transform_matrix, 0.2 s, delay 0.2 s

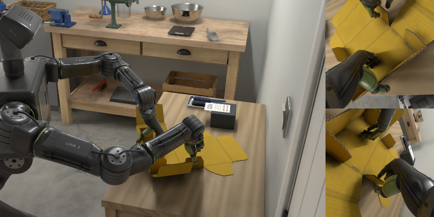R 627 -95 51, 28 -6 -96, 1 100 -6, 13, tips 15 27 124, 15 66 126, 6 43 74, -10 40 66, -21 39 59. L 468 20 33, -43 -8 -90, -90 5 43, 70, tips 15 -2 124, 20 -88 125, 4 -86 125, -13 -84 122, -26 -83 111. Base. Camera 307 -1212 871, 15 87 -47, 99 -16 3
right matrix: -0.961 0.005 0.275 0.627 -0.012 0.998 -0.061 -0.095 -0.275 -0.062 -0.959 0.051; gripper: 0.013; thumb: 0.015 0.027 0.124; index: 0.015 0.066 0.126; middle: 0.006 0.043 0.074; ring: -0.010 0.040 0.066; little: -0.021 0.039 0.059
left matrix: -0.011 -0.902 -0.431 0.468 -0.996 0.049 -0.078 0.020 0.092 0.428 -0.899 0.033; gripper: 0.070; thumb: 0.015 -0.002 0.124; index: 0.020 -0.088 0.125; middle: 0.004 -0.086 0.125; ring: -0.013 -0.084 0.122; little: -0.026 -0.083 0.111
base: 0.000 0.000 0.000

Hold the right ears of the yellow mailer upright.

right matrix: -0.962 0.005 0.274 0.627 -0.012 0.998 -0.061 -0.095 -0.274 -0.062 -0.960 0.051; gripper: 0.005; thumb: 0.015 0.033 0.124; index: 0.015 0.060 0.126
left matrix: -0.015 -0.880 -0.475 0.460 -0.996 0.055 -0.070 0.020 0.087 0.472 -0.877 0.021; thumb: 0.015 -0.003 0.124; index: 0.021 -0.088 0.125; middle: 0.004 -0.088 0.125; little: -0.028 -0.086 0.110
